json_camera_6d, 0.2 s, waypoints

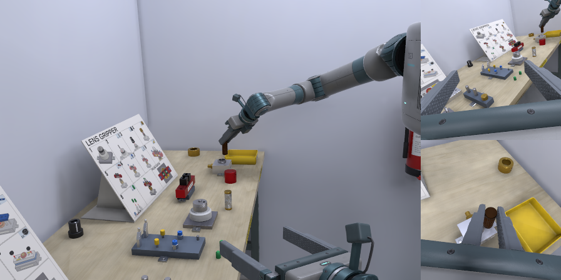R 61 2 1619, -46 52 72, 75 -20 63, 22. L 86 180 677, -51 -13 85, 86 -6 50, 128. Base. Camera 551, -5 -97 -26
{"right": {"position": [0.061, 0.002, 1.619], "rotation": [-0.475, -0.827, 0.301, 0.751, -0.202, 0.629], "gripper": 0.022}, "left": {"position": [0.086, 0.180, 0.677], "rotation": [0.012, -0.989, -0.145, 0.863, -0.063, 0.502], "gripper": 0.128}, "base": [0.000, 0.000, 0.000]}

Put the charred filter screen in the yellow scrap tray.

{"right": {"position": [0.099, -0.015, 1.672], "rotation": [-0.365, -0.850, 0.379, 0.870, -0.167, 0.464], "gripper": 0.000}, "left": {"position": [0.087, 0.180, 0.678], "rotation": [0.013, -0.989, -0.144, 0.863, -0.062, 0.502], "gripper": 0.128}, "base": [0.000, 0.000, 0.000]}
